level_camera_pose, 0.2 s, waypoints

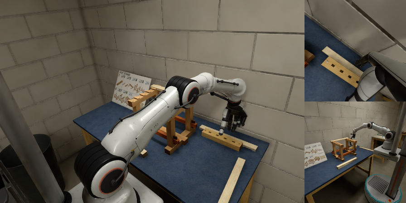R 368 707 872, -28 91 -29, 63 40 67, 136, tips 22 -16 175, 34 149 177, 9 149 178, -14 57 94, -30 55 84. Base. Camera 804, -5 47 88, 100 10 0
R592677468472591471563540567136t500500500i500500500m500500500r500500500l500500500 B500500500

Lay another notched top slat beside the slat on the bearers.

R596676467479593470565537566119t500516501i499485501m500489499l500499499
